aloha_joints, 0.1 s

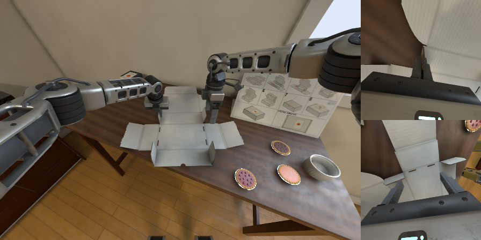R joints 101 19 -118 68 -64 79 -49, 514 -132 129, -16 0 -99, -99 -1 16, 95. L joints 81 14 -101 54 82 -66 45, 604 114 41, 20 1 -98, 2 -100 -1, 2. Torso joints 471. Base. Head 0 46. Camera 121 0 495, 70 0 -72, 0 -100 0
[1.411, 0.248, -1.761, 0.940, 1.430, -1.151, 0.778, 0.02, 1.761, 0.339, -2.066, 1.186, -1.116, 1.375, -0.861, 0.86, 0.471, 0.000, 0.000, 0.000, 0.000, 0.799]

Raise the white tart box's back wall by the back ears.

[1.444, 0.371, -1.833, 1.252, 1.190, -1.026, 1.068, 0.00, 1.761, 0.338, -2.066, 1.186, -1.116, 1.376, -0.861, 0.86, 0.471, 0.000, 0.000, 0.000, 0.001, 0.799]
